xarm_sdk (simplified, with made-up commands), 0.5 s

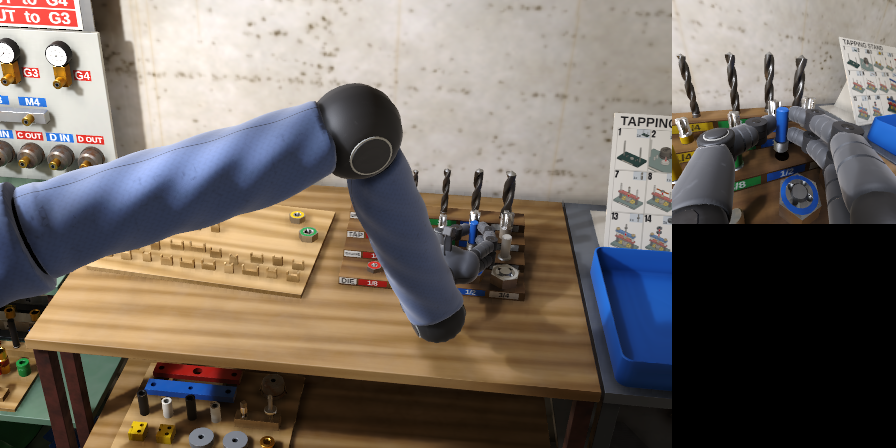R 28 -1230 93, 36 -93 -5, -93 -36 -1, 11, tips 0 -20 176, 15 14 178, -15 14 177. Base. Camera -827 -118 967, 64 -56 -53, -66 -76 1
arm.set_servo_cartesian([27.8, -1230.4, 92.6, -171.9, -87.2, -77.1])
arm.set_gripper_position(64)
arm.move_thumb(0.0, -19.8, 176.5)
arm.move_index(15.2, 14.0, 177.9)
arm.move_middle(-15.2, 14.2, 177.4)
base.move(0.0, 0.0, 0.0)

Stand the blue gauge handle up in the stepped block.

arm.set_servo_cartesian([29.2, -1230.7, 90.7, -171.8, -87.2, -77.2])
arm.set_gripper_position(0)
arm.move_thumb(0.0, -10.5, 173.3)
arm.move_index(15.2, 6.8, 175.0)
arm.move_middle(-15.2, 7.1, 174.5)
